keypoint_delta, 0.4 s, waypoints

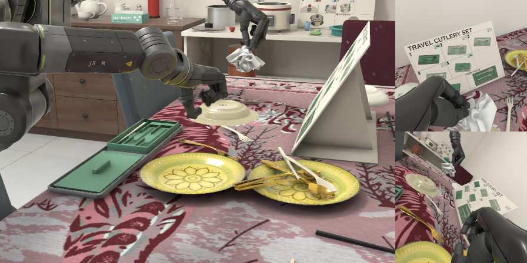R 13 310 1049, 22 94 27, 60 -34 72, 9, tips 18 30 106, 18 64 108, 7 44 74, -10 41 66, -22 39 60. L 145 243 1452, -14 90 -40, -94 0 33, 0, tips 16 -41 125, 24 -51 126, 6 -41 123, -10 -43 56, -22 -42 51. Base. Camera 1197, 0 32 95, 100 1 0

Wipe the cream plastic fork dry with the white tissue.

R500500500502498503497501496t500500499i500500500m500500499r500500500l500500500 L491504495505502503504502502t501481492i497511496m499503498r500500500l500500500 B500500500
